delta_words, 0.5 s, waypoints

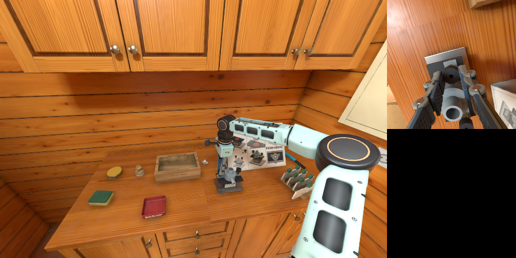R 149 533 517, 0 100 0, -15 0 99, 26. Base. Camera 662, 0 48 88, 100 0 0

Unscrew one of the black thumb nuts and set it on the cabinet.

R left 2 down 2 ccw 63 close 26 B500500500
